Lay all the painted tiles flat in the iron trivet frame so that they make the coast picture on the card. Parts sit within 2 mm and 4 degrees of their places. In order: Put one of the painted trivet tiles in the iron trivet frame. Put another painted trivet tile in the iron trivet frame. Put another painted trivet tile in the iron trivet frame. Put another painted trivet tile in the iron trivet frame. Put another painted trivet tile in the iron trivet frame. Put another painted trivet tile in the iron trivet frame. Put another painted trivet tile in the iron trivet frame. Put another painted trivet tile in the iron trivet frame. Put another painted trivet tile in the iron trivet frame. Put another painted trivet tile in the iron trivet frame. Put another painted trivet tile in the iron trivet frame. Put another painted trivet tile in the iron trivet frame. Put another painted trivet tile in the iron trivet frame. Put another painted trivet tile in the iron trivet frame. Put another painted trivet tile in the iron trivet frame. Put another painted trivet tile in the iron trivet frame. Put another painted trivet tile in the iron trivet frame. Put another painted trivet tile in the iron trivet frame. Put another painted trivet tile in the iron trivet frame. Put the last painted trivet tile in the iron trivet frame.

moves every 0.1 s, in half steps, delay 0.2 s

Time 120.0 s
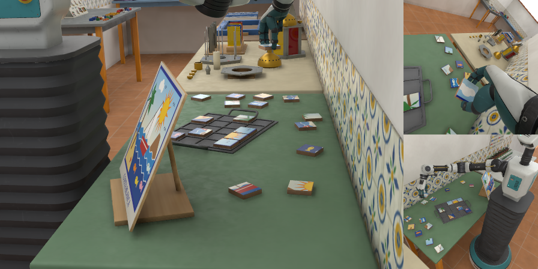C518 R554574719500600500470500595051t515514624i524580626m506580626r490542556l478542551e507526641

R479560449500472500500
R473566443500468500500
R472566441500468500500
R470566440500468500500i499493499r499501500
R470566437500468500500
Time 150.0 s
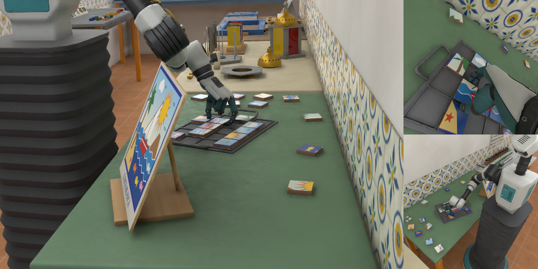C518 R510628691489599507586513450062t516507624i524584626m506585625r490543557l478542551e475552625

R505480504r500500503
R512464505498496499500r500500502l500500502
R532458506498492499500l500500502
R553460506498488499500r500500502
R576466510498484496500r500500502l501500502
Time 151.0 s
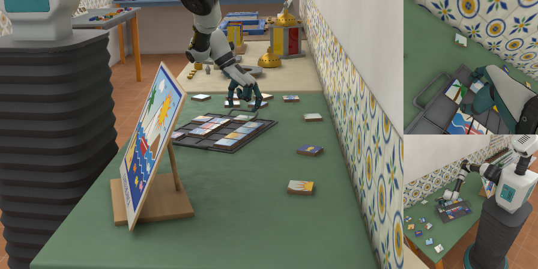C518 R533618693491600503593509465064t515507624i524587626m506586625r490541566l479540559e500523634

R613496510501474493500
R604498511501476493500
R597500510499478492500
R589502510498480493500
R580508508500482494500
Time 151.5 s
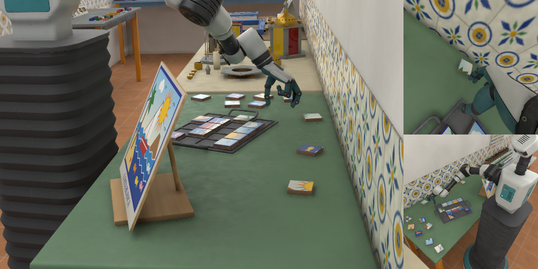C518 R563618696495600501599505487064t515507624i524587626m506586625r490540566l479539560e498533638

R570516507501484496500
R552522507501486496500
R529524506
R507518504498496496500
hold
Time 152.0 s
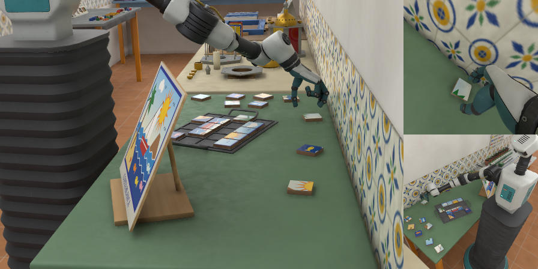C518 R584620698499600501600501502064t515507624i524587626m506586625r490540566l479539560e495546654

R495500503
R496498502500500500500
hold
hold
R494496500
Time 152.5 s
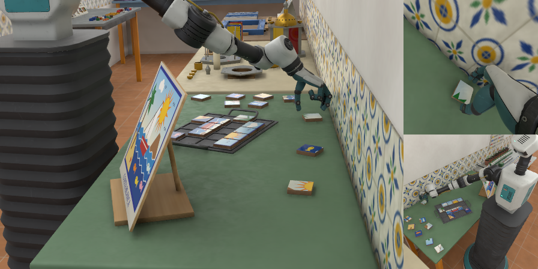C518 R586623699500600500600500504064t515507624i524587626m506586625r490540566l479539560e493549659

hold
R497504500
R501522498
R500532500
R499528502
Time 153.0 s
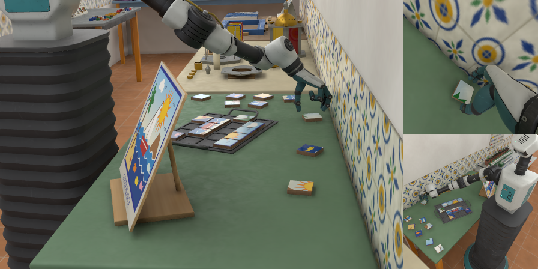C518 R586624699500600500600500504064t515507624i524587626m506586625r490540566l479539560e493549659

R496518502t500505500i500490500m500495500
hold
Ri500496500m500495500
Rt500499500i500503500m500495500
Rt500500499i499499500m500499500
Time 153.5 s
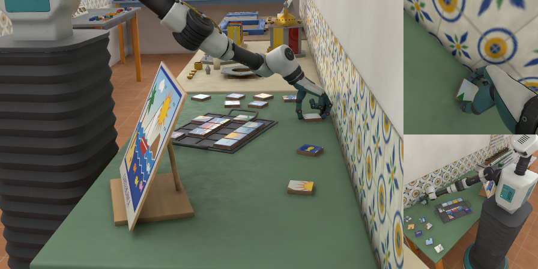C518 R586630699500600500600500504055t515510624i524579626m506582625r490540566l479539560e491552668

Rt500505500i499495500m500498500r500500499l500500499
Rt500511499i499492499m500496499r500500497l500500497
Rt501513499i500493499m500495499l501500497
R496488499r500500497
R496476499t501514499i500491499m500493499r500500497l501501498
R494458498500504500500i499491499r500500497l500500498
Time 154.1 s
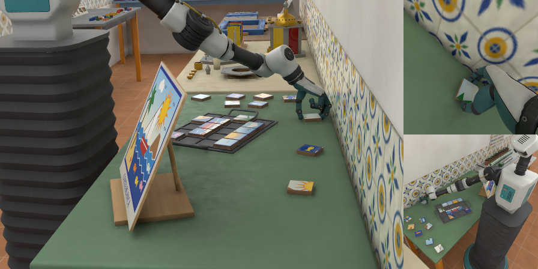C518 R586631699500600500600500504052t515512624i524578625m506579625r490540564l479540557e491552668

R488444492500512500500r500500497l500500498
R480444486500522500500i499492499r500500497l500500498
R476456479500532500500
R471470475500542500500r500501498l500501498
R467482471500550500500
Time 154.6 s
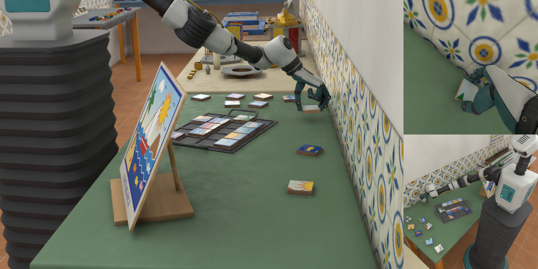C518 R585622697500600500600500496051t515512624i524578625m507579625r491540560l479540554e493548656

R465488470500556500500
R465494467500556503500r499501499l500501499
R468496473500550503500
R476496479499538502500
R484496488500522500500r500501499
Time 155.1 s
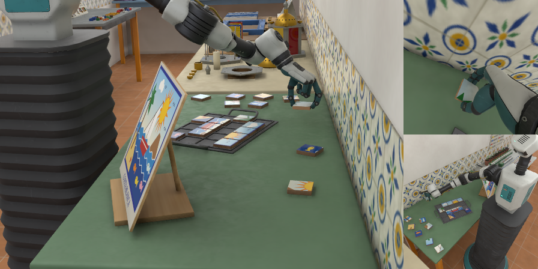C518 R577618690501600501589500455051t515512624i524578625m507579625r490541557l479541552e494545650

R491496495500510500500
hold
R497496500499500502500
hold
hold
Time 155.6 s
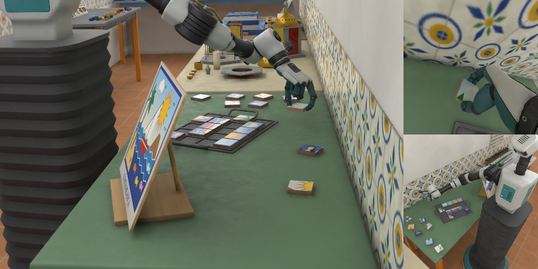C518 R574618687500600500579500439051t515512624i524578625m507579625r490542556l478542551e494546650

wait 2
R497494500
R498492499
hold
R497494500
hold
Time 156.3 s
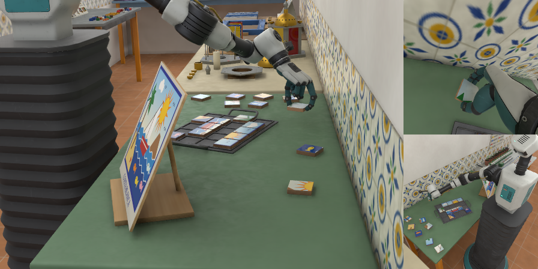C518 R574618686500600500579500439051t515512624i524578625m507579625r490542556l478542551e494546650

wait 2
B503502497
Rt502515499m499495499r500501499 B508505492
B514509487
B520512481
B526516476
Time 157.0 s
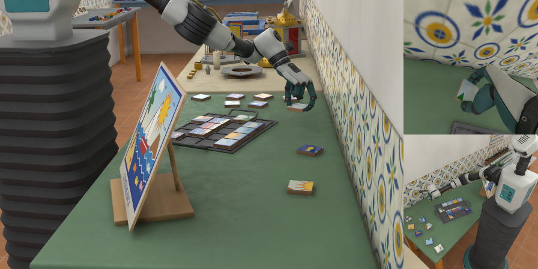C518 R574618685500600500578500438051t515512624i524578625m506579625r490542556l478542551e493546651

B532519470
B537522466
B542524461
B546526457
B550528453
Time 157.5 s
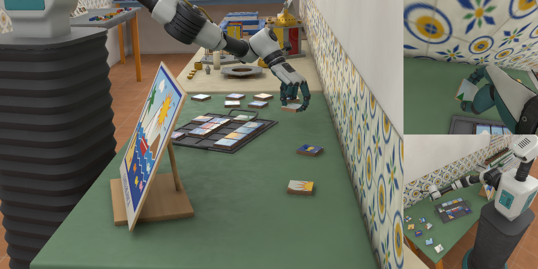C518 R569618684500600500572500431051t516512625i524578625m506579625r490543556l478542551e486546656

B553530451
B555531448
B557532447
B559533445
B560534445
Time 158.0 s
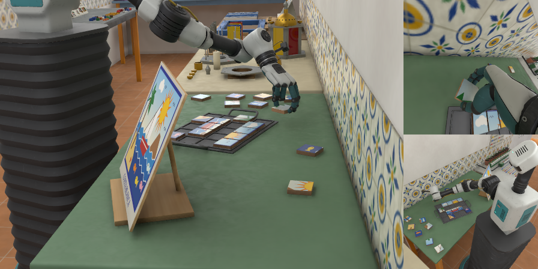C518 R561618682500600500559500419051t516512625i524578625m506579625r490543556l478542551e475546668

B559533445
Rt500514498 B558532446
B558532446
B555531449
B551529452
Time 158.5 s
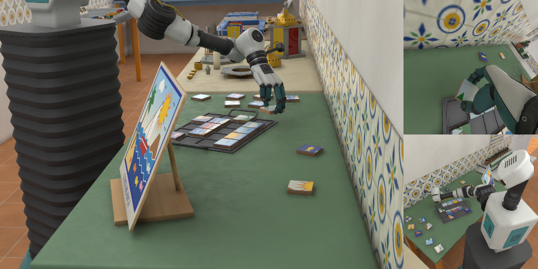C518 R551618681500600500542500409051t515512624i524578625m506579625r490543556l478542551e464546684

B548528455
B545526458
B540523462
B535520467
B530518472
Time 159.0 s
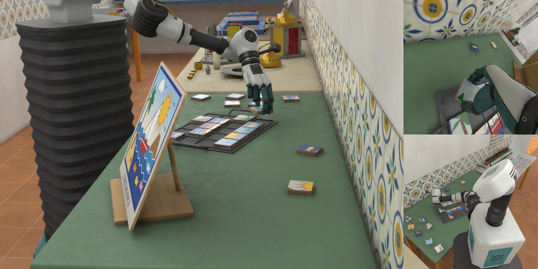C518 R543618682500600500527500404051t515512624i524578625m506579625r490543556l478542551e458546700

B525515477
B519511482
B512507488
B506504494
hold
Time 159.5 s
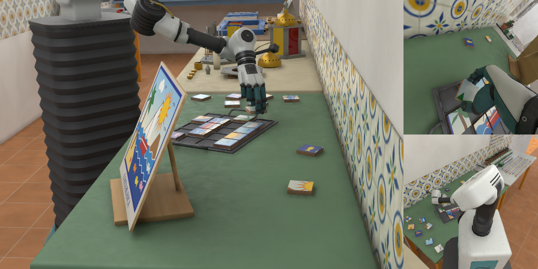C518 R539618683500600500519500402051t515512624i524578625m506579625r490543556l478542551e455546709

hold
hold
hold
R490494504502510500500
R480494505504524500500
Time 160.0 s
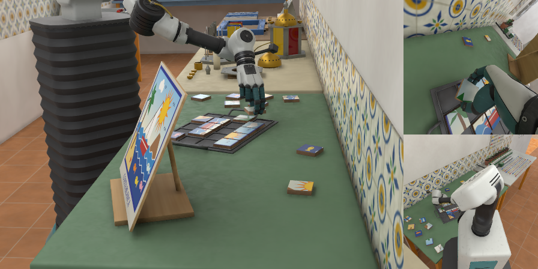C518 R539618682500600500518500402051t515512624i524578625m506579625r490543556l478542551e455546710

R468496505506538500500
R460496503508546500500
R456496503510550500500
R456496503510552500500
R456504505510552500500
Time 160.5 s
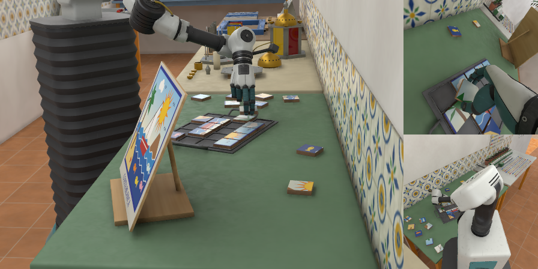C518 R533618683501600505491505401051t515512624i524578625m506579625r490543556l478542551e455544708

R458510505508548498500
R466516505506538498500
R478516503504524500500
R488510504
hold
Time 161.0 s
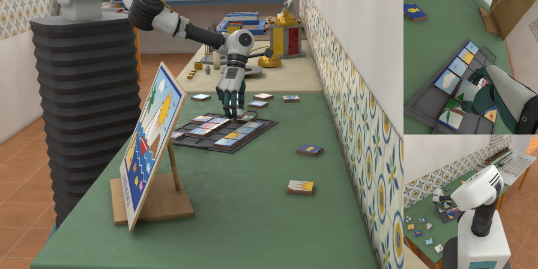C518 R523621684506599511453512412051t515512624i524578625m506579625r490543556l478542551e455541706

R498494502500500500500
hold
hold
R498508496500504500500
R500520492502506500500
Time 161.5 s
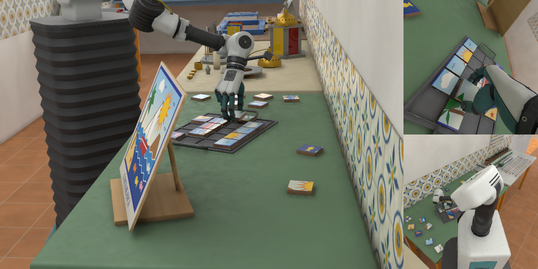C518 R523622684506599512451513414051t515512624i524578625m506579625r490543556l478542551e455542707

R498522496502506500500
R500514500
R498506502
R498500502t500511499i499494499m501496499
Rt500504500i500498500m500499500
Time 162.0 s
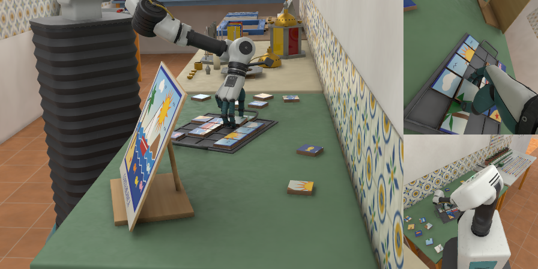C518 R523627682506599512448514416051t515512624i524578625m506579625r490543556l478542551e456547711

Rt500499500i500501500m500501500
Rt500497500i500503500m499503500
Rt500495500i500505500m500505500
Rt500495500i500507500m500506500r500498504l501498502
Rt500498500r500499503l501497503
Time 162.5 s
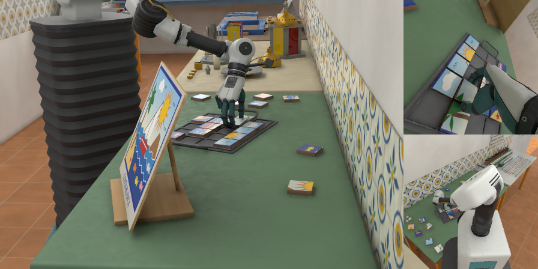C518 R523627682506599512448514416056t515510624i524580626m506581625r490543556l478542551e457547712

Rr500498506l500498506
R498494504t500501500r500499504
R500480506500496500500l500500503
R506462514498490500500r500500502l501500502
R523450535498474500500r500500502
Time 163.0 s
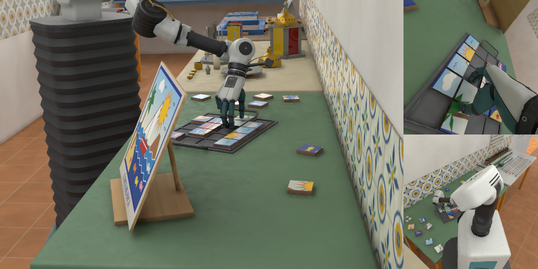C518 R523627683506599512448514416065t515507624i524587626m506586625r490540562l478539557e457547712

R540454561498456500500r500500502l500500502
R552466577498444500500r500500502
R556482581496440500500
R558492580496440500500
R558498582496440500500
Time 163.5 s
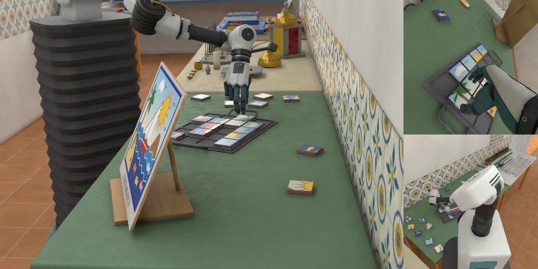C518 R531618695502599512478512403064t515507624i524587626m506586625r490540565l478539560e456545709

R556498581496442500500
R554498581496440498500
R554496581496440496500
R554498579496440496500
R556498581496440496500
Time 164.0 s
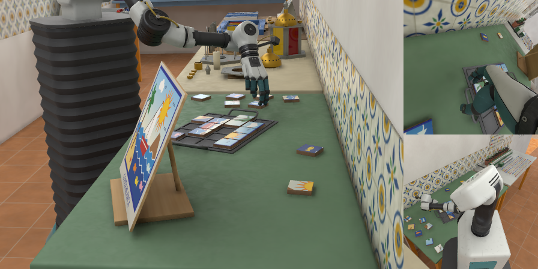C518 R545618715497600508530508405064t515507624i524587626m506586625r490540566l478539560e458556723

R554498579498442498500
R554496581498440496500
R554496579498440496500
R552498579498440496500
R554496579498440496500
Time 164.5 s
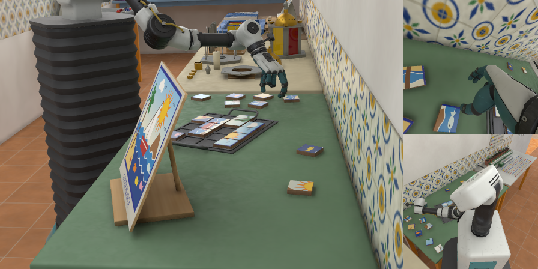C518 R559618735496600503573505432064t515507624i524587626m506586625r490540566l478539560e462562736

R552498577500442494500
R550500573500446494500
R544508569500448496500
R540514561500454496500
R527518543500468496500
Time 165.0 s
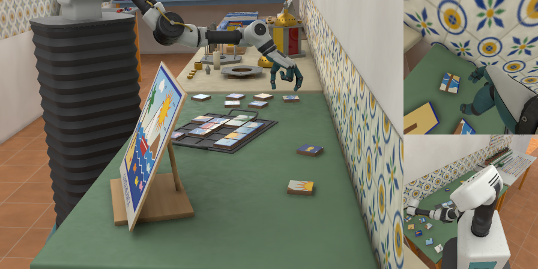C518 R573618754498600500597502476064t515507624i524587626m506586625r490540566l478539560e469561749

R515518524500480498500
R504510510
R498500502
R496496500
hold
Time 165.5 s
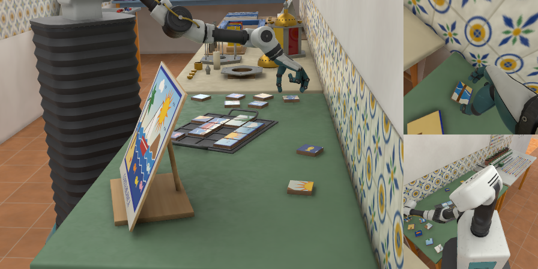C518 R579623762499600500600501497064t515507624i524587626m506586625r490540566l478539560e476557759

hold
R496514500
R496532500500498498500
R494536500
R496524500t500505500i500495500m500495500
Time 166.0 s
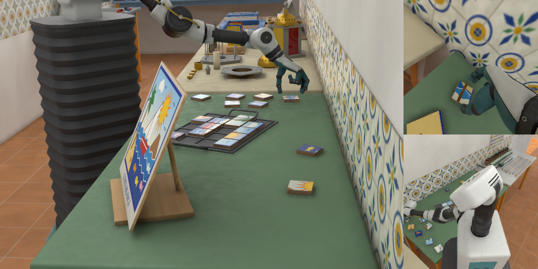C518 R578625762499600500600501497064t515507624i524587626m506586625r490540566l478539560e476557759

R496512500i500490500
Rt500505500i500496500m500495500
Rt500504500i500495500m500495500
Rt500502500i500498500m500499500
Rt501506499i500495499m500498499r500500499l501500499
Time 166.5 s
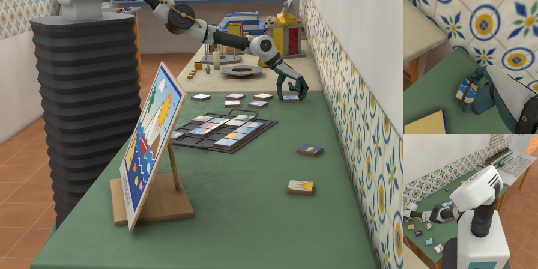C518 R579630762500600500600500498054t515511624i524581626m506581625r490540566l478539560e478555763

Rt501512499i499494499m500496499r500500497l501500497
Rt501513499i499494499m500495499
R496492500t501514499i499492499m500493499r500500497l501500497
R496480500r500500497l501500497
R494466498
R488452490500488500500r500500497l500500498
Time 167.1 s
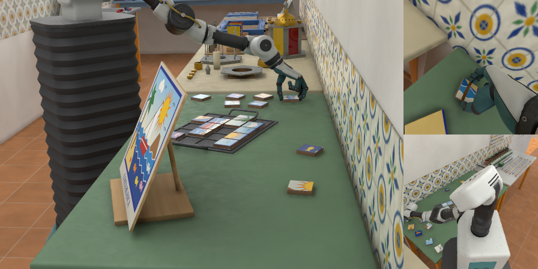C518 R578630762500600500600500498051t515513624i524579625m506579625r490540562l479539556e478555763

R478444483502476500500
R465450471500460502500r499501497l500501498
R455464465500450504500
R453476459500444504500
R453484461500444502500t500514499r500501499l500501499
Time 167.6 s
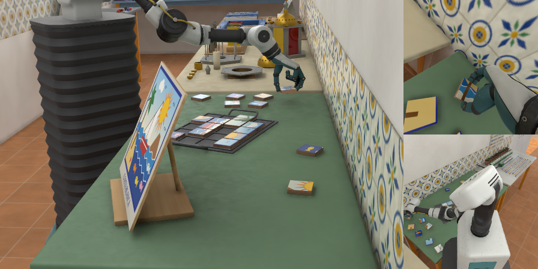C518 R574620757499600500599501517051t515513624i524579625m506579625r490540558l479540553e472559749

R455490463500446502500
R455494463500448502500
R457494463500448504500r500502499l500501499
R455494463500448504500
R455494463500448502500
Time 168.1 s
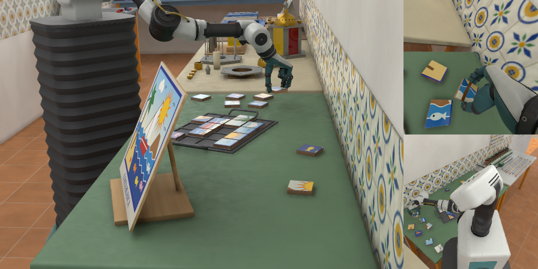C518 R563618747498600498580503560051t514513625i524579625m506579625r490541557l478541552e467554730

R455494463500448502500
R453496461498446502500
R453494461498444502500
R449496457498442502500
R449494457498440502500
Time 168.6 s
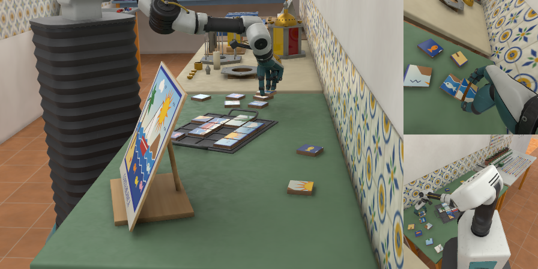C518 R552618737497600495545505589051t514513625i524579625m506579625r490543556l478542551e468546721

R447496455498438500500
R445494455498436500500
R441494454496436500500
R443494456496436500500
R443496456496436500500
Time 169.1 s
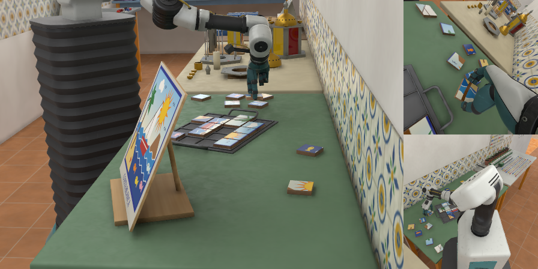C518 R540618726501600493493507599051t514513625i524579625m506579625r490543556l478542551e471542720

R441496456496436500500
R441496456496436500500
R441498454496436500500
R443502454498436498500
R445508455498438498500
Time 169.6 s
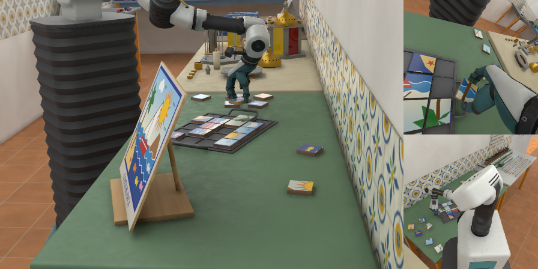C518 R527618714506599492441510580051t514513625i524579625m506579625r490543556l478542551e468541717

R457514467498452498500
R471516481498470500500
R484510492498486500500
hold
hold
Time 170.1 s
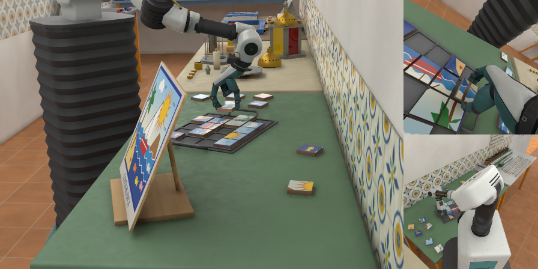C518 R517622705511599494414512550051t514513625i524579625m506579625r490543556l478542551e463541712

hold
R496508504500502498500
R496520506
R496522506500502498500
R496514504
R496506502
